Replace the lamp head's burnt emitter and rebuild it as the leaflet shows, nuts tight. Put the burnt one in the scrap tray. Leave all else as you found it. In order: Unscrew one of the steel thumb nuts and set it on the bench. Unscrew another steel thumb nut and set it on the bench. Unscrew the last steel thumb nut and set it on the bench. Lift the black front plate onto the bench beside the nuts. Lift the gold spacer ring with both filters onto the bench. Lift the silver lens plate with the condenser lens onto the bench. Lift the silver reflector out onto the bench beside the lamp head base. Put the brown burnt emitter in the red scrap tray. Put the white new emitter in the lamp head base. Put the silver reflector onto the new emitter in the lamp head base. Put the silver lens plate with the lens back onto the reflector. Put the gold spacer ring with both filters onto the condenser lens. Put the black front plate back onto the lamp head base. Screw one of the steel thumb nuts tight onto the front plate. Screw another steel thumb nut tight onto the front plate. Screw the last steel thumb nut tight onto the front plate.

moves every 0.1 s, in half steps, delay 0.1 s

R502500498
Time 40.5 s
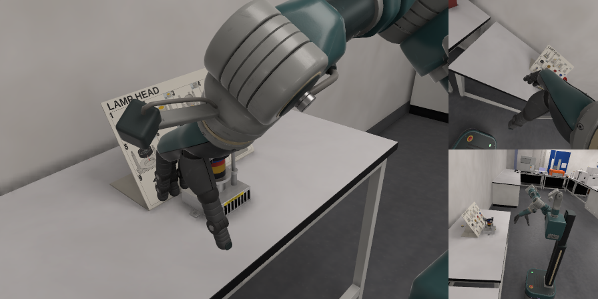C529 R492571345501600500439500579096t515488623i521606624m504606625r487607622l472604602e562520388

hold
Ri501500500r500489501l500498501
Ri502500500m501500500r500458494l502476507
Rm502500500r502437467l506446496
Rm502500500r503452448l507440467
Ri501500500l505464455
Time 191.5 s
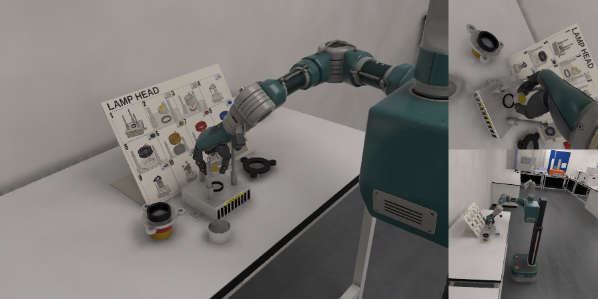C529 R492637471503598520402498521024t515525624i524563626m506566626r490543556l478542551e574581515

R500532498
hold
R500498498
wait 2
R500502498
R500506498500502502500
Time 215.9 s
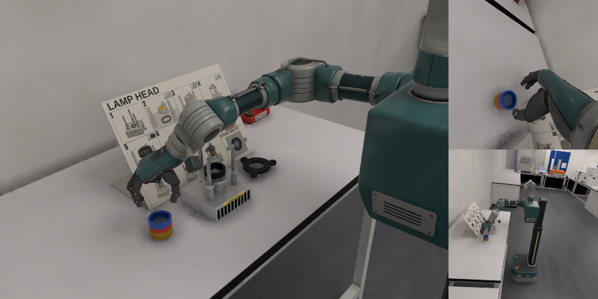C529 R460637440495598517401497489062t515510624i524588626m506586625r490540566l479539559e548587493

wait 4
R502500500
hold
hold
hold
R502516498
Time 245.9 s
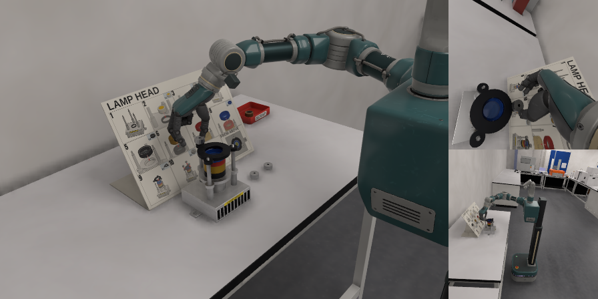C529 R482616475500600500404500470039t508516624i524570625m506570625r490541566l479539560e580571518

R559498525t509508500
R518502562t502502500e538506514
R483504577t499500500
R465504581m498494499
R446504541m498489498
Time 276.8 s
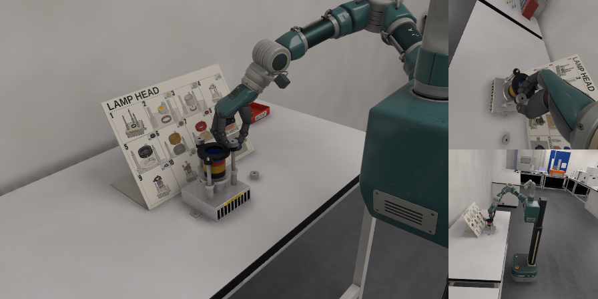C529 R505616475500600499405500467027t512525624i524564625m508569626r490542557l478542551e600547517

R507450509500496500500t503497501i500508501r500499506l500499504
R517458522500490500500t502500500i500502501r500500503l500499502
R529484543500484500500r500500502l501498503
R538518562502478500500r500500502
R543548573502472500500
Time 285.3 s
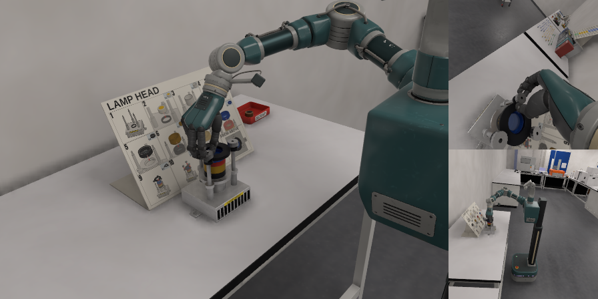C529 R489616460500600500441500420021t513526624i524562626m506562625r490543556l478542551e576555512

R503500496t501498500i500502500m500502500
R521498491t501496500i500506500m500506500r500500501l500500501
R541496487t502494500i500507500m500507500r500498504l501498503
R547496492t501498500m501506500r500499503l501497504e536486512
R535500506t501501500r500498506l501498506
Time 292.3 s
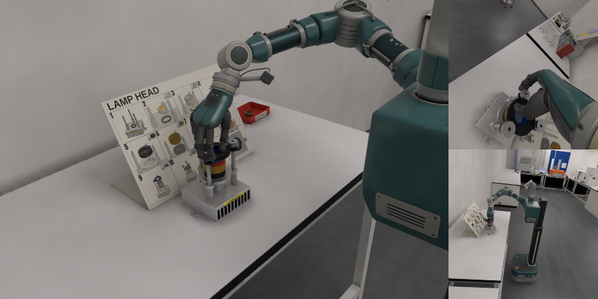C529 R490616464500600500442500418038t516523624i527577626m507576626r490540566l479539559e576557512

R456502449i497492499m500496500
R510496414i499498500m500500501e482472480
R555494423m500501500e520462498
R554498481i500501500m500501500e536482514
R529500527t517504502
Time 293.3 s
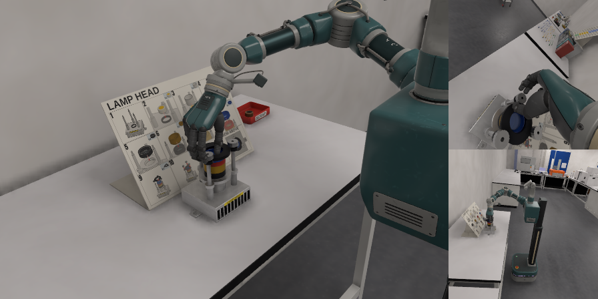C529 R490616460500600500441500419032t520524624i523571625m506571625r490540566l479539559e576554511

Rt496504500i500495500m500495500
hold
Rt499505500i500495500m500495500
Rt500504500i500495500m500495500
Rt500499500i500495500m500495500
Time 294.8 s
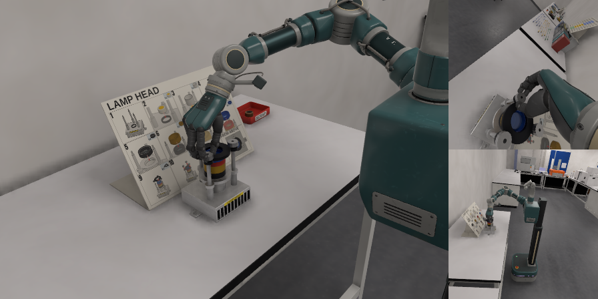C529 R490616460500600500429500430017t513530624i524562625m505563625r490540559l479540554e579548510

R498498496500548500500
R498498496500542500500t508525491l500501498e501428458
R498498496500530500500r499501499
R500500498500500500500
R500500498t512526491r500501499l500501499
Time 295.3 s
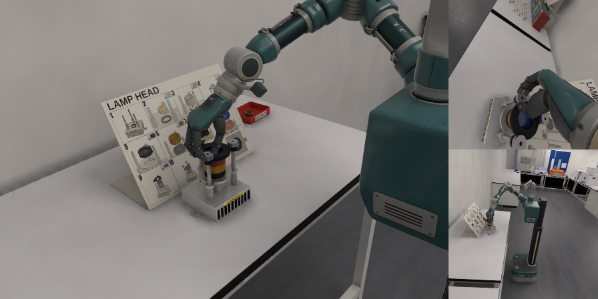C529 R490616460500600500410500457016t509531623i524560625m505563625r490542557l478541551e579535503

hold
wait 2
Rt511525491r499501500
Rt506512497i499495498m500494498
R500498496t500499500i500501500m500500501r500499500
Rm500501500r501499500
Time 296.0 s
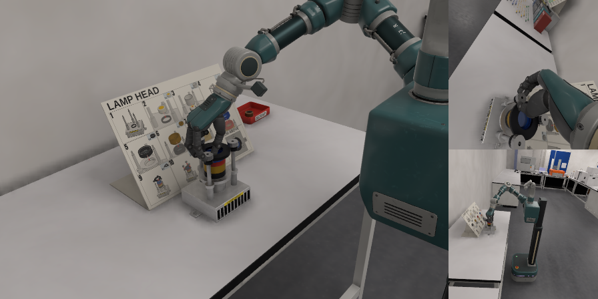C529 R490616460500600500412500452017t510530624i524561625m505563625r490543556l478542551e580537505

Rt501499500i500502500m500502500
Rt501499500i500502500m500502499
R502494498t501500500i500501500m500501500
R502474498t502494500i500506500m500506500r500500502l500499501
R504452502t503489500i499512500m500511500r499499504l500499503
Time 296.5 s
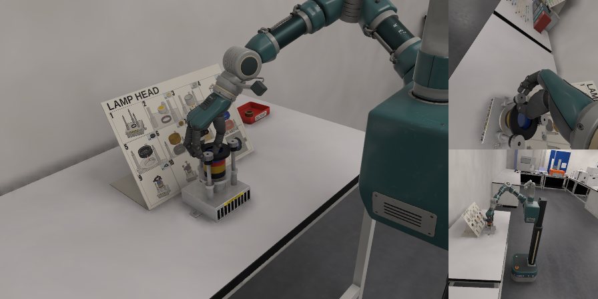C529 R490614460500600500412500452025t511526624i525565625m505567625r491542556l478542551e580537505

R518432514t503485500i499516500m501516500l501498506
R534426528t502487500i499514500m501513500r500499506l500499504e556488515
R552432546t502492500l500500502e575492523
R565446559r500500504l500500502e586504528
R575458568e593516533
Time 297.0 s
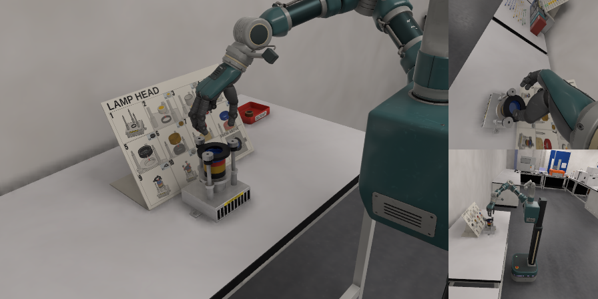C529 R499598469500600500412500452059t515510624i523584625m506584625r490540564l478540556e596535509

R577462569502500500500r500500502e594520529
R577462569l501500502e593524523
R577462567e591526517
R579460567e588528514
R577464567l500499501e582528508
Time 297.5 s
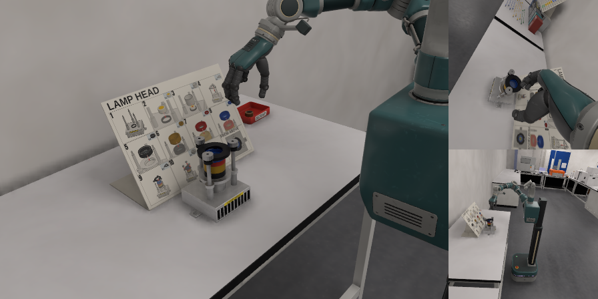C529 R519588487499600500412500452060t515509624i523584625m506584625r490540566l479540559e620540515

R568480562e571532506
R557500552e557532505
R536520534
R520532516
R506526501
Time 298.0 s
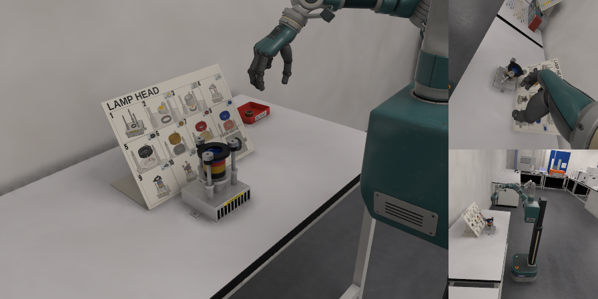C529 R531589499500600500412500452060t515509624i523584625m506584625r490540566l479539560e632547516

hold
hold
hold
hold
hold
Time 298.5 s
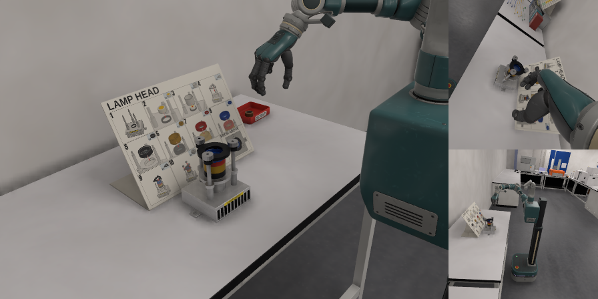C529 R531591499500600500412500452060t515509624i523584625m506584625r490540566l479539560e633548516

hold
hold
hold
hold
hold
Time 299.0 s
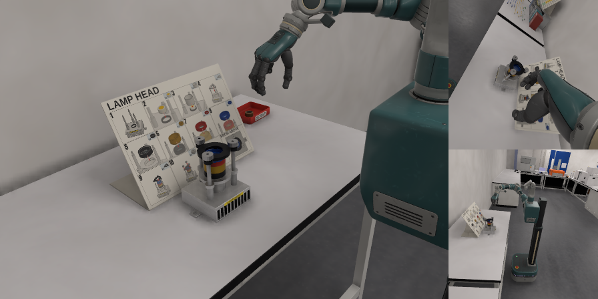C529 R531591499500600500412500452060t515509624i523584625m506584625r490540566l479539560e633548516

done
